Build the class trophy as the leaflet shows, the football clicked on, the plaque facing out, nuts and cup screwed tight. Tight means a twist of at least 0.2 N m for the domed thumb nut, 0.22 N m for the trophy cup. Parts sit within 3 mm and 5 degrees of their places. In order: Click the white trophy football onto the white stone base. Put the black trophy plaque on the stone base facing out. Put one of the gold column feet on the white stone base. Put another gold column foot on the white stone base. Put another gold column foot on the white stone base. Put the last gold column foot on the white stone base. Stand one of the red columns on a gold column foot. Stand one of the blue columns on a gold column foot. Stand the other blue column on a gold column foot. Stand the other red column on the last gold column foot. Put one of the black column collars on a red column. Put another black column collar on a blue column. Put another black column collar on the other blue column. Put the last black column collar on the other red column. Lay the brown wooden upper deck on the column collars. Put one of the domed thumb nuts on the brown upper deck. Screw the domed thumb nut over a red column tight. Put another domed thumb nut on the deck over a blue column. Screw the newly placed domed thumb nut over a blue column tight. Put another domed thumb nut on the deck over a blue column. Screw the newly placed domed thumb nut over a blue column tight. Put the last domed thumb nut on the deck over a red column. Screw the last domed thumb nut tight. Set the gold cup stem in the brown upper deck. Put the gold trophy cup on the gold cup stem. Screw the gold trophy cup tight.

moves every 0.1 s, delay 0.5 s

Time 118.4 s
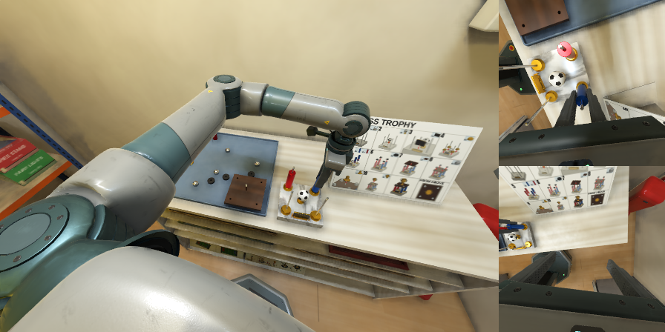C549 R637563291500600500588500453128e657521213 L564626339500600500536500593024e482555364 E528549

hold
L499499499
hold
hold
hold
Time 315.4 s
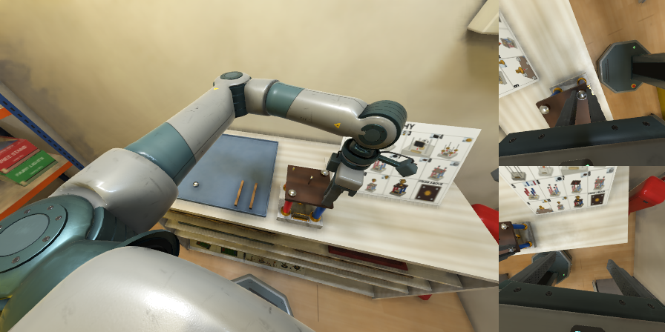C549 R637565291500600500588500453128e657521212 L559611314500600500454500411023e489552361 E528549

L498498500500426500500
L498499500500426500500
L499499500500426499500
L499499500500426499500
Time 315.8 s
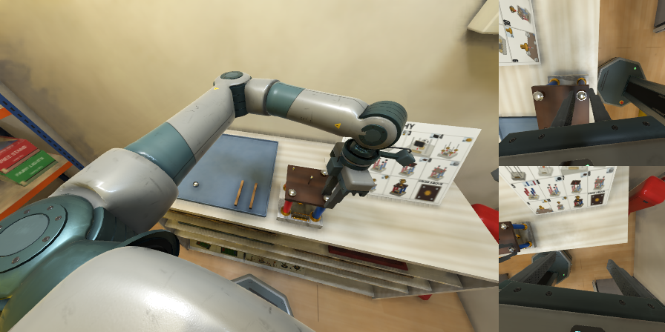C549 R637565291500600500588500453128e657521212 L559611314500600500501500400034e489552361 E528549

L499499499500426500500
L498499499500426500500
L498500499500426500500
L498500500500426500500
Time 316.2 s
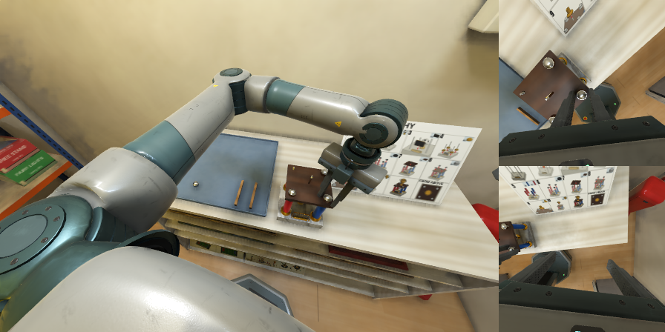C549 R637564291500600500588500453128e657521213 L559611314500600500580500440034e489550361 E528549

L499499500500426499500
L499499500500426499500
L499499499500426499500
L499499499500426500500
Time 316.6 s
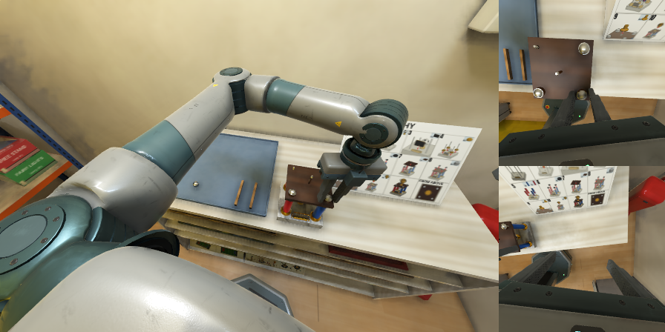C549 R637564291500600500588500453128e657521213 L559611314500600500600500508034e489550361 E528549

L499499499500426500500
L499499499500426500500
L498499499500426499500
L498499500500426499500
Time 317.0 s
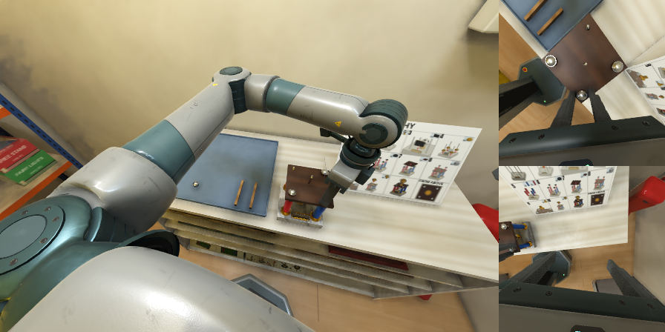C549 R637564291500600500588500453128e657521213 L559611314500600500562500578034e489549361 E528549

L498499500500426499500
L499499500500426500500
L499499499500426500500
L499499499500426500500
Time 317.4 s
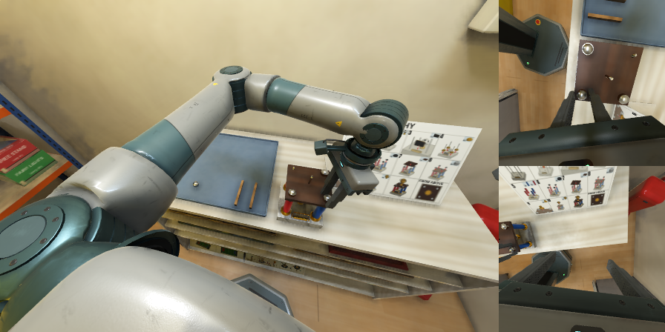C549 R637564291500600500588500453128e657521213 L559611314500600500485500599034e489549361 E528549

L499499499500426500500
L498499500500426500500
L498499500500429500500
L498499500500448500500
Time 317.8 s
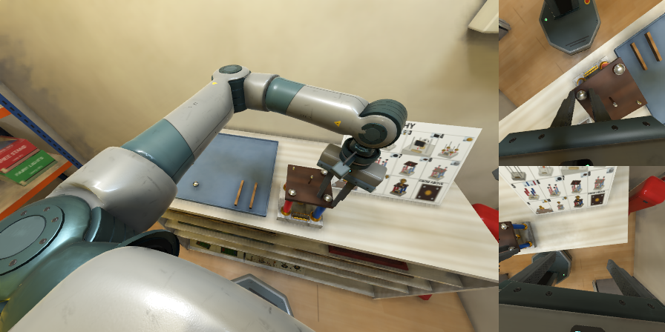C549 R637564291500600500588500453128e657521212 L559611314500600500417500556034e488548361 E528549

hold
hold
L499500500500500500466
L499500500500522500500
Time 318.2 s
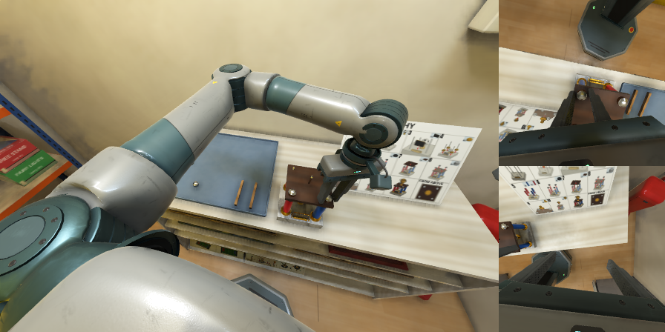C549 R637564291500600500588500453128e657521213 L559611314500600500403500478034e489548361 E528549

L499500499500545500500
L499500499500562500500
L499500499500570500500
L499500499500573500500e499501501
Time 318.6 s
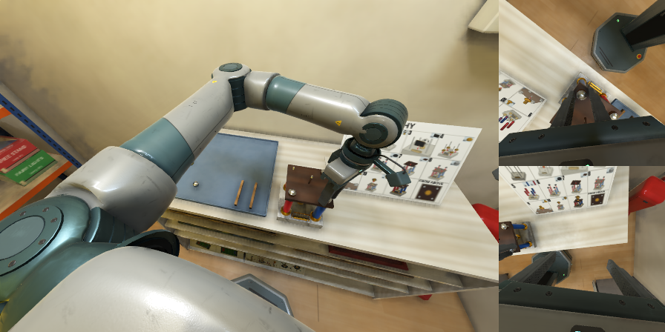C549 R637564291500600500588500453128e657521213 L558611314500600500416500446034e488547361 E528549

L498500499500574500500
L498500499500574500500
L498500499500574500500
L498500499500574500500
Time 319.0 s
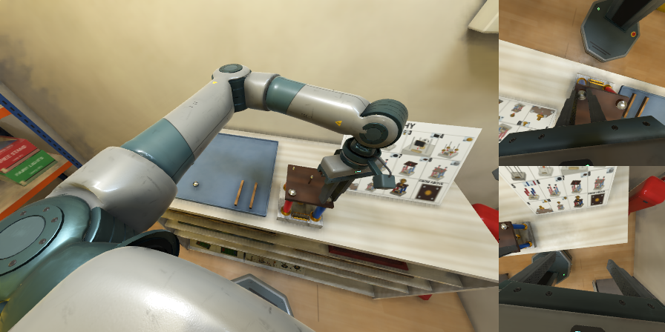C549 R637564291500600500588500453128e657521212 L559611314500600500400500500024e489548361 E528549

L498500499500574500500
L498500499500574500500
L498500499501574500500
L498500499501574500500
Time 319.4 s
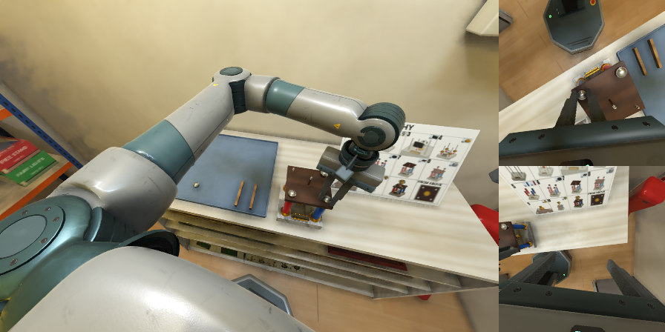C549 R637566291500600500588500453128e657521212 L559612314500600500432500573024e488550361 E528549

L498500500501574500500
L498500500500574500500
L498500500500574501500
L498500500501574501500
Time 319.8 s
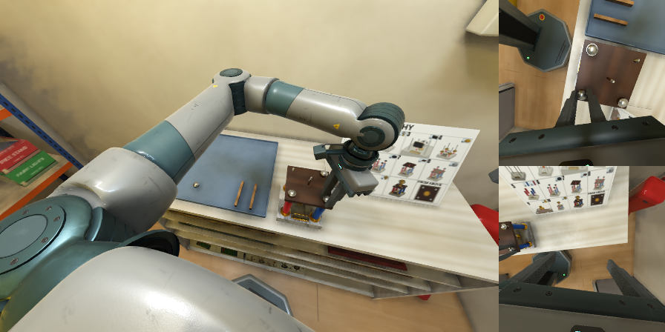C549 R637566291500600500588500453128e657521212 L559612314500600500496500600024e488550361 E528549

L498500500501574501500
L498500500500574500500
L499500500500574500500
L499500500500574500500
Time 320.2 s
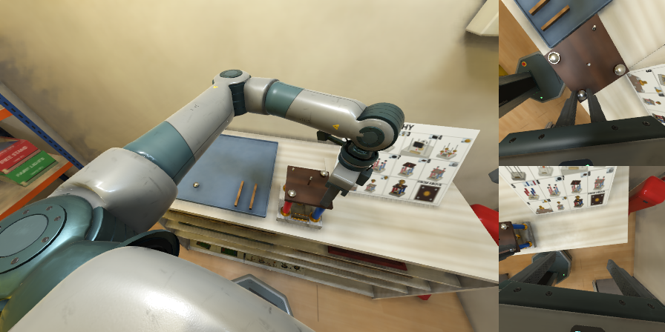C549 R637566291500600500588500453128e657521212 L559612314501600500571500571024e488551362 E528549

L499500500500574500500
L499500500501575500500
L499500500501575500500
L499500500501574500500
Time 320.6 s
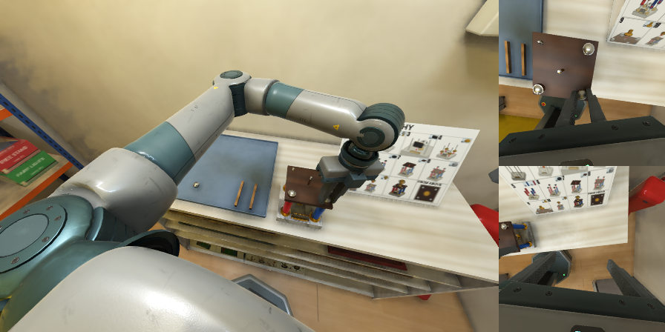C549 R637566291500600500588500453128e657521212 L559613314500600500600500496024e488552361 E528549

L499500500501574500500
L499500500501574500500
L499500500501570500500
L499500500501551500500
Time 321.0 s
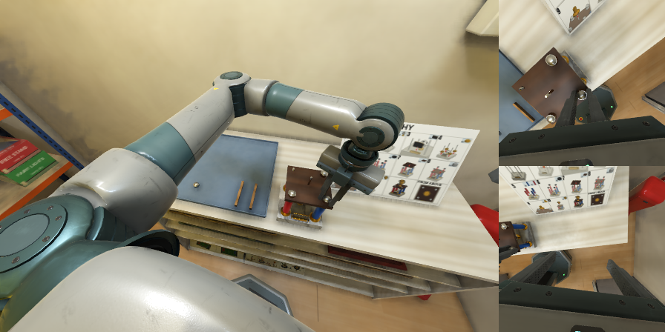C549 R637566291500600500588500453128e657521212 L559613314500600500557500418024e489552361 E528549

L499500499501529500500
hold
hold
hold
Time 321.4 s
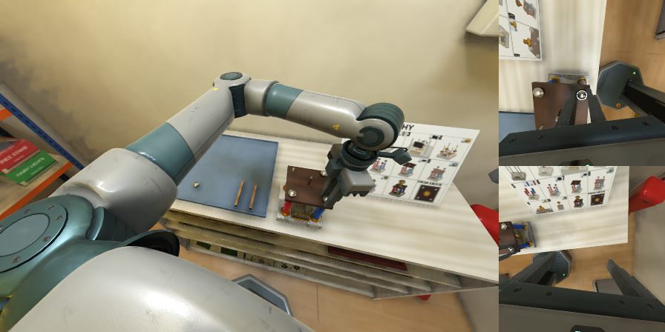C549 R637566291500600500588500453128e657521212 L559613314500600500489500401024e489553361 E528549

hold
L499500499500477500514
L499500499500454500510
L499500500500436500500
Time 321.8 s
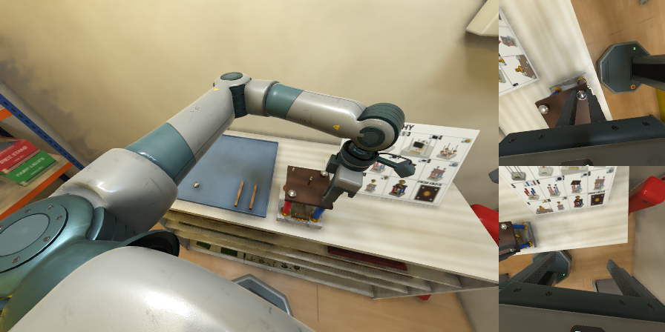C549 R637566291500600500588500453128e657521212 L559613314500600500456500410024e489553361 E528549

L498499500501429500500
L498499500500427500500
L498498499500427499500
L499499499500426499500
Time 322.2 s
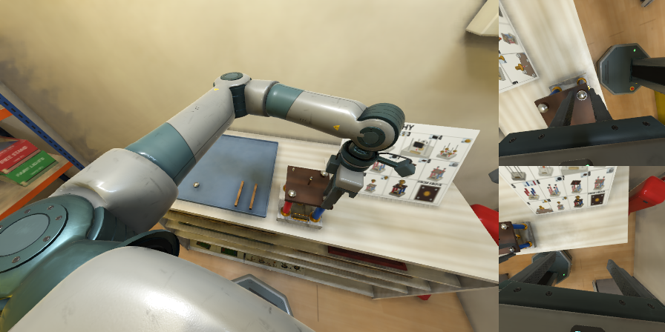C549 R637566291500600500588500453128e657521212 L559613314500600500465500406038e489553361 E528549

L499499499500426499500e499496501
L499499500500426500500
L498499500500426500500
L499498500500426500500
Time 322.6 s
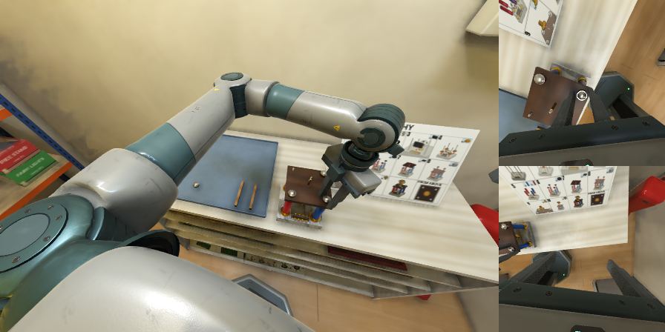C549 R637566291500600500588500453128e657521212 L559613314500600500541500409034e489553361 E528549

L499499499500426499500
L499499499500426499500
L499499499500426499500
L499499500500426499500
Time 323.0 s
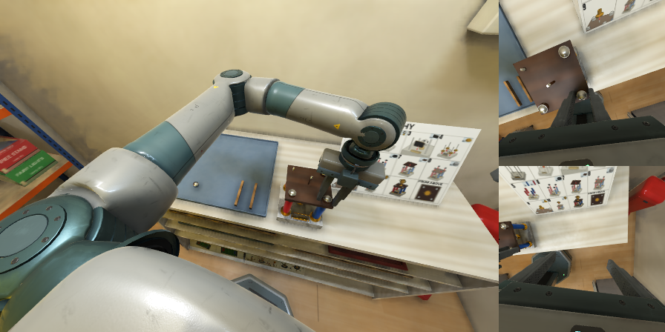C549 R637565291500600500588500453128e657521212 L559612314500600500595500467034e489551361 E528549

L498499500500426499500
L498499500500426499500
L498499500500426500500
L499499499500426500500
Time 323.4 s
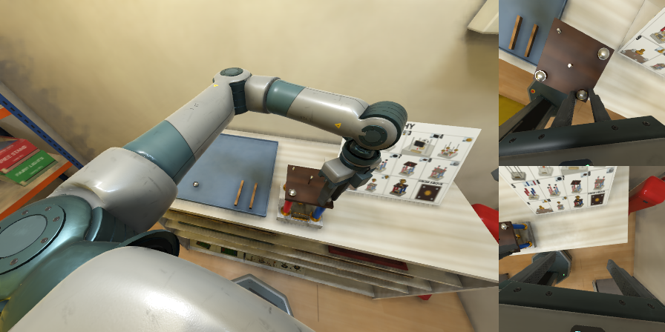C549 R637565291500600500588500453128e657521212 L559612314500600501588500547034e489550361 E528549

L499499499500426500500
L499499499500426499500
L499499499500426499500
L498500500500426499500
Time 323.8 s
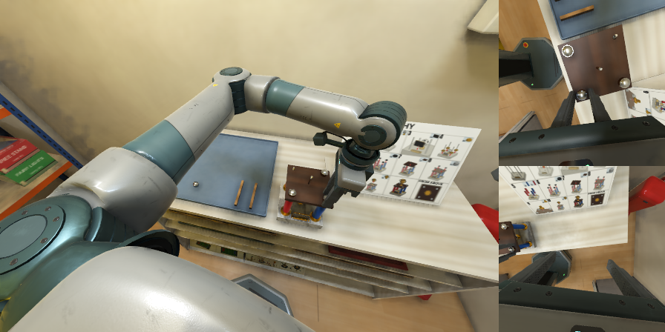C549 R637565291500600500588500453128e657521212 L559611314500600501525499597034e489550361 E528549

L498500500500426500500
L498499500500426500500
L499499499500426500500
L499499499500426500500
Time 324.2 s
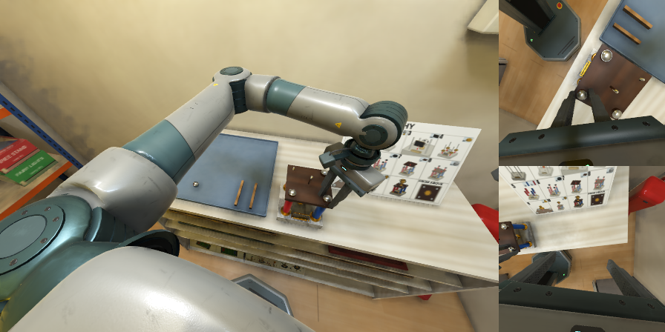C549 R637565291500600500588500453128e657521212 L559611314500600500447500584034e489549361 E528549

L499499499500429500500
L499499500500448500500
hold
hold
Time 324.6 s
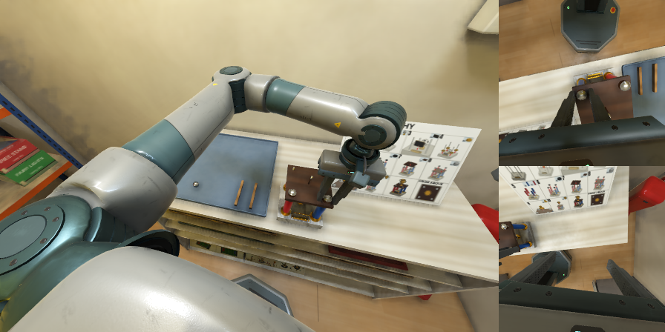C549 R637565291500600500588500453128e657521212 L559612314500600500402500518034e489549361 E528549

L498499499500500500466
L498499499500522500500
L498499499500545500500e500499500
L498499500500562500500
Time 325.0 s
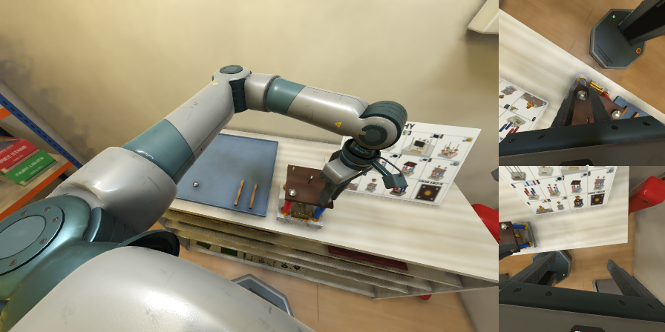C549 R637565291500600500588500453128e657521212 L559611314500600500413500450034e489549361 E528549

L498499500500570500500
L498499500500573500500
L499499500500574500500
L499500500500574500500
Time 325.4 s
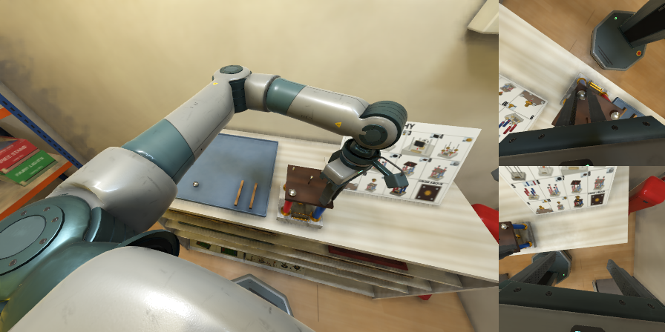C549 R637565291500600500588500453128e657521212 L559611314500600500410500456024e489549361 E528549

L499500500500574500500
L499500499500574500500
L499500499500574500500
L499500499500574500500
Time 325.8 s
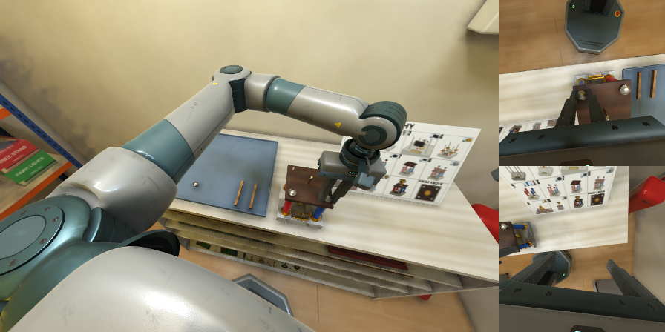C549 R637565291500600500588500453128e657521212 L559612314500600500405500530024e488549361 E528549

L499500499500574500500
L499500500500574500500
L498500500500574500500
L498500500500574500500
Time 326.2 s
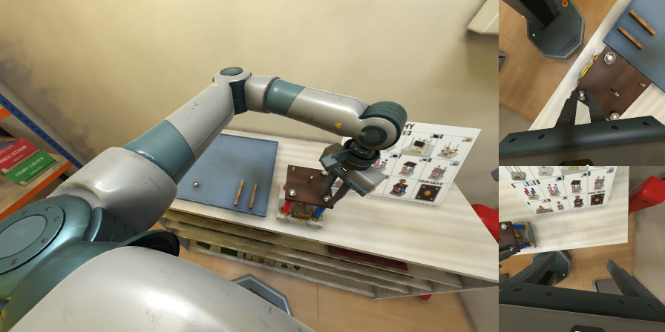C549 R637565291500600500588500453128e657521213 L559612314500600501457500590024e489550361 E528549

L498500500500574501500
L498500499500574501500e501498500
L499500499500574501500
L499500499500574501500
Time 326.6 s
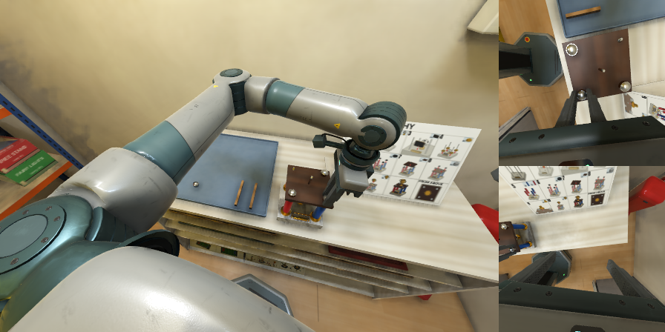C549 R637565291500600500588500453128e657521212 L559612314500600500537499593024e489551361 E528549

L499500499500574500500
L499500499500575500500
L498500499501575500500
L498500499501574500500
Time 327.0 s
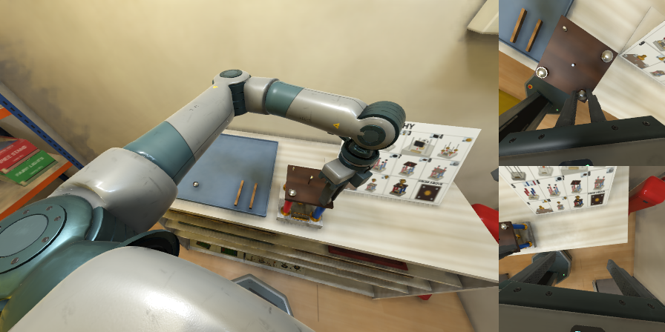C549 R637565291500600500588500453128e657521212 L559612314501600500593499537024e488551361 E528549

L498500499501574500500
L498500499500574501500
L498500499501574501500
L498500500501574501500
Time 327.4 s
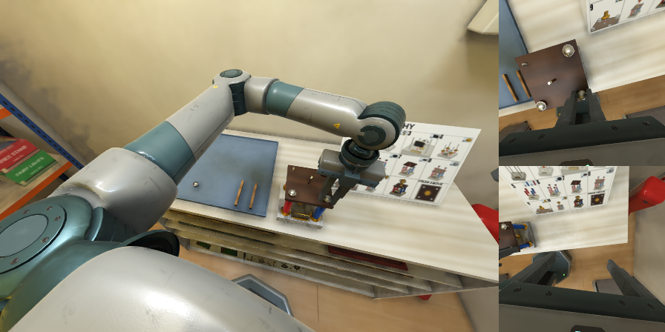C549 R637565291500600500588500453128e657521212 L559612314500600500590500456024e489551361 E528549

L498500500501571500500
L498500500500552500500
hold
hold
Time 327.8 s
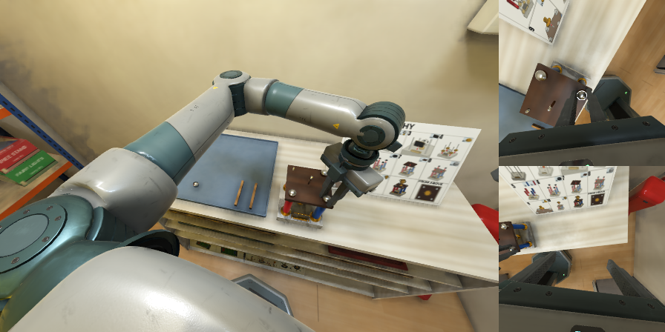C549 R637565291500600500588500453128e657521212 L559612314501600500529500404024e488552361 E528549

hold
hold
hold
L499500499501476500515
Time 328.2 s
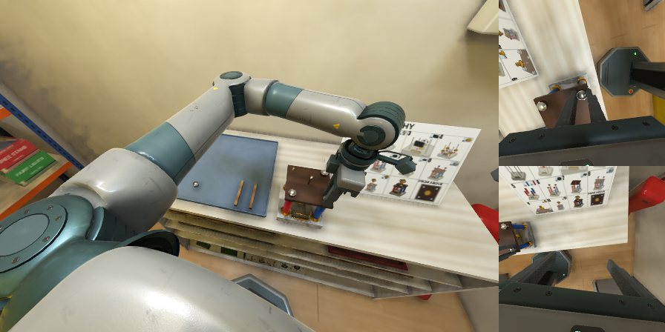C549 R637565291500600500588500453128e657521212 L559612314500600500460500408024e488552361 E528549

L498500499500452500510
L499499499500434500500
L499498500500426500500
L499498500500424500500
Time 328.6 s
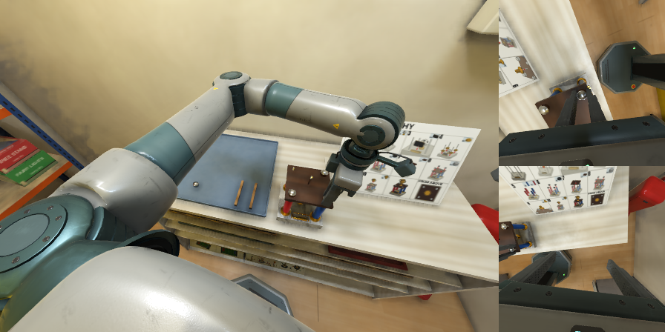C549 R637565291500600500588500453128e657521213 L559612314500600500455500411024e488552362 E528549

L499499500500423500500e500495501
L499499499500423499500
L499499500500423499500
L498498499500423499500
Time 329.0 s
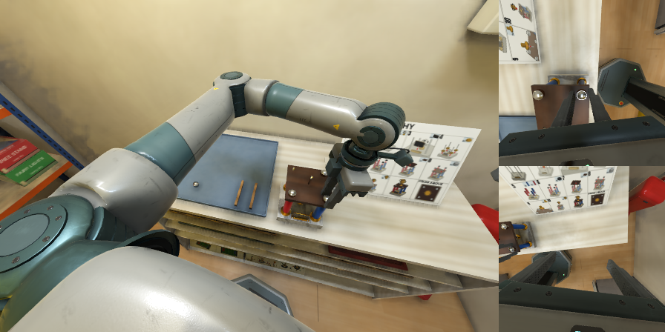C549 R637565291500600500588500453128e657521212 L559612314500600500503500400034e489552361 E528549

L498499500500423500500
L499499499500423500500
L499499499500423499500
L499499499500423499500
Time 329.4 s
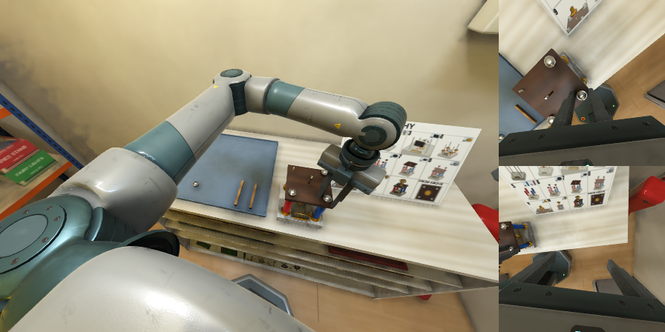C549 R637565291500600500588500453128e657521212 L559612314500600500577500436034e489551361 E528549

L499499500500423499500
L499499500500423499500
L499499500500423499500
L498499499500423499500
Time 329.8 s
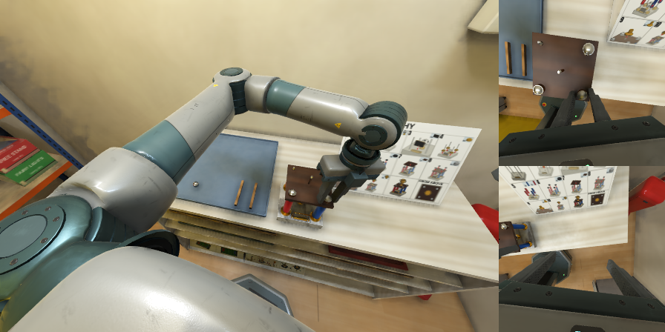C549 R637564291500600500588500453128e657521212 L559612314500600501599500517034e489550361 E528549

L498499499500422499500
L498499499500422500500
L499499500500423500500
L499500500500423500500
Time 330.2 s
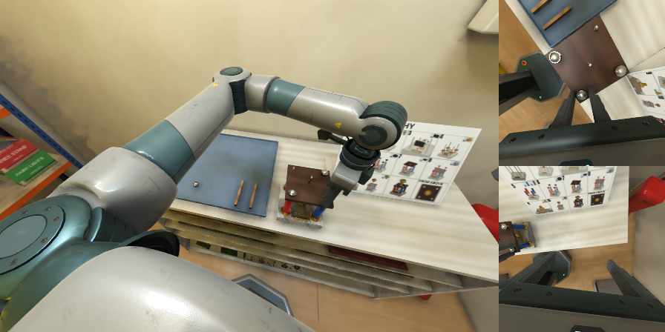C549 R637564291500600500588500453128e657521212 L559611314500600501552499585034e489550361 E528549

L499500500500427499500
L498499499500446499500
L498499499
hold
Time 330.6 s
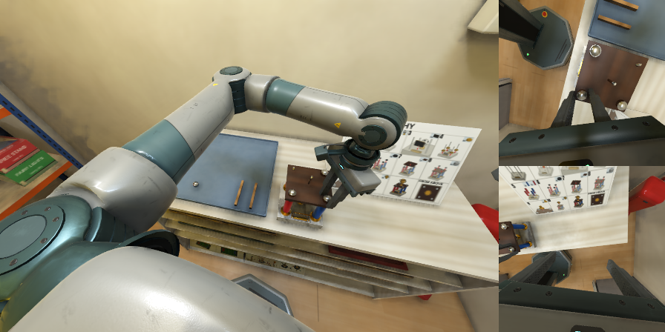C549 R637564291500600500588500453128e657521212 L559611314500600501469499595034e489549361 E528549

L499499500500500500466
L499499500500521500500
L499499500500542500500
L499499500500558500500
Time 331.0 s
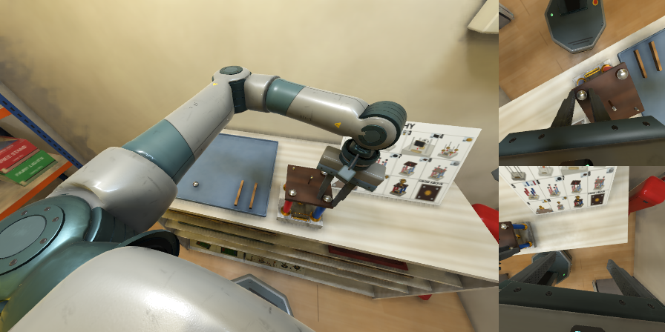C549 R637565291500600500588500453128e657521212 L559612314500600500414500550034e489549361 E528549

L499499500500566500500
L499499500500569500500
L499499500500570500500
L499499500500570500500
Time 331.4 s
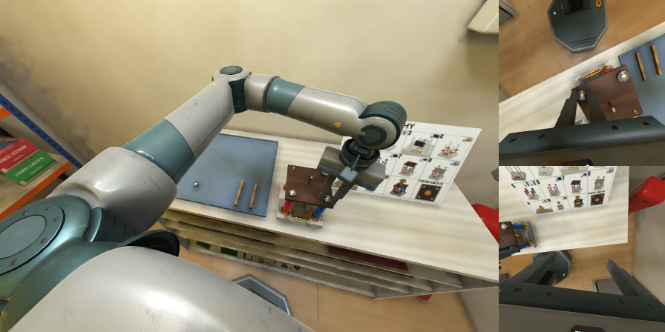C549 R637565291500600500588500453128e657521213 L559612314500600500421500561024e488549361 E528549

L499499500501570500500e501499500
L499499499501570500500
L499499499501570500500
L499500499501570500500
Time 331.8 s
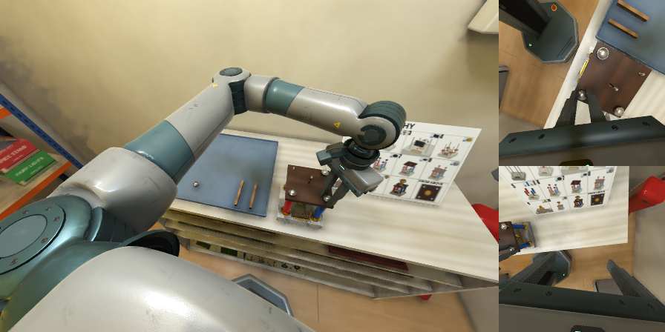C549 R637564291500600500588500453128e657521213 L559612314500600500473500596024e488550361 E528549

L499500499501568500500
L499499499500559500500
L499499499500549500500
L498499499500542500500
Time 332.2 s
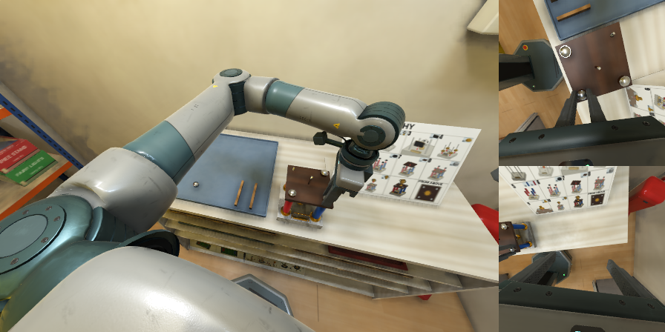C549 R637565291500600500588500453128e657521212 L559612314500600500548500588024e488551361 E528549

L498499499500539500500
L498499499500537500500
L498499500500537500500
L498499500500537500500
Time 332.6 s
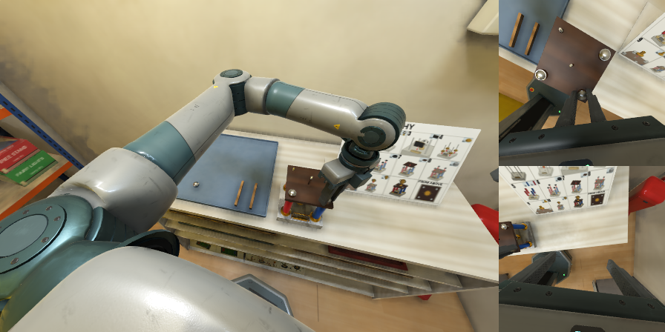C549 R637565291500600500588500453128e657521212 L559612314500600500594500534024e489551361 E528549

L499499500500536500500
L499499500500536500500
L499500499501537500500
L498500499501537500500
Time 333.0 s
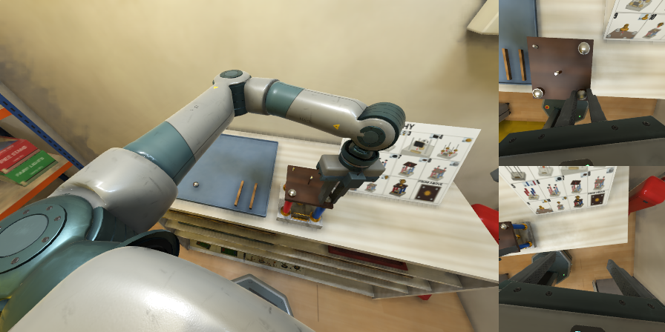C549 R637565291500600500588500453128e657521212 L559612314500600500600500492024e488551361 E528549

L498500499500537500500
L498499500500537500500
L499499500500535500500
L499499500500526500500
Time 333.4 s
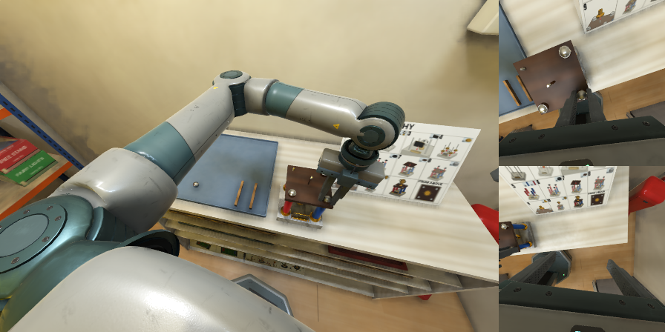C549 R637565291500600500588500453128e657521212 L559612314500600500589500454024e488552361 E528549

hold
hold
hold
hold
